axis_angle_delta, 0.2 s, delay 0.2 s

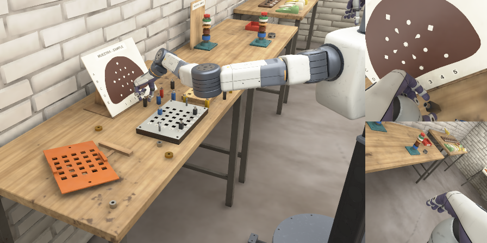R 398 -341 328, 0 0 -100, 88 -48 0, 96, tips 15 -12 123, 21 106 124, 4 106 125, -13 107 122, -28 104 102. L 605 602 41, 0 0 -100, -67 -74 0, 13, tips 15 -27 125, 15 -67 126, 7 -43 74, -10 -40 66, -21 -39 60. Base. Camera -732 1107 726, 77 -40 -49, -46 -89 0

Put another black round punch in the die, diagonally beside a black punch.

right position: 0.0 0.0 0.0
left position: 0.0 0.0 0.0; gripper: 0.4; thumb: 0.0 -0.6 0.0; index: 0.0 0.8 0.0; middle: 0.0 0.0 0.0; little: 0.0 0.0 0.0
base: 0.0 0.0 0.0
